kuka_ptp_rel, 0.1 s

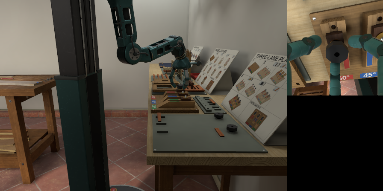R joints -46 1 107 10 -68 164, 327 274 81, 1 -1 -100, -49 -87 0, 50, tips 0 -33 153, 28 16 152, -29 17 153. Torso joints 841. Base. Camera 356 -823 321, -21 94 -26, 98 21 -1

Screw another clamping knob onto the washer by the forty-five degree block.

PTP_REL {A1 0.93, A2 0.06, A3 1.97, A4 0.50, A5 -2.14, A6 -0.55}
GRIP(49.6)
